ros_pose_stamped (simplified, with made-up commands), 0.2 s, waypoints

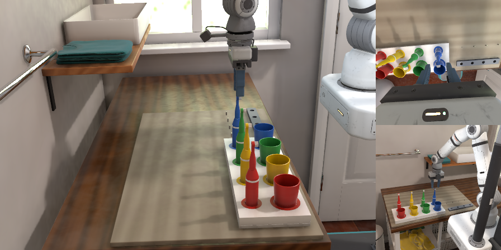R 470 162 209, 1 0 -100, 0 -100 0, 40. Base. Camera 606 1225 570, 0 -92 -40, -100 1 -4
pose: {position: {x: 0.4700, y: 0.1625, z: 0.2095}, orientation: {x: -1.000, y: 0.001, z: -0.003, w: 0.001}}
gripper: {position: 0.0402}
base: {forward: 0.0000, left: 0.0000, turn_left: 0.000}

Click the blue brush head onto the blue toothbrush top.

pose: {position: {x: 0.4541, y: 0.1632, z: 0.2542}, orientation: {x: -1.000, y: 0.001, z: -0.002, w: 0.000}}
gripper: {position: 0.0598}
base: {forward: 0.0001, left: 0.0000, turn_left: 0.000}
